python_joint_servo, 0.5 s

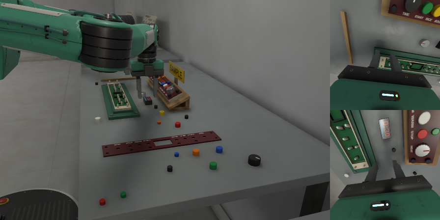R joints 81 33 -89 101 -99 87 -20, 572 -118 867, 0 0 -100, 100 -3 0, 46. L joints 74 45 -79 109 79 -93 63, 545 197 880, -1 0 -100, 0 -100 0, 31. Torso joints 592. Base. Camera 374 -1029 1179, 26 89 -37, 96 -28 0
right.servo_j([1.412, 0.580, -1.557, 1.765, -1.721, 1.527, -0.355])
right.gripper.move(0.046)
left.servo_j([1.296, 0.782, -1.387, 1.906, 1.386, -1.621, 1.101])
left.gripper.move(0.031)
torso.move(0.592)
base.move(0.000, 0.000, 0.000)

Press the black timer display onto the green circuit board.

right.servo_j([1.390, 0.377, -1.569, 1.609, -1.745, 1.512, -0.305])
left.servo_j([1.302, 0.923, -1.354, 1.782, 1.414, -1.599, 0.839])
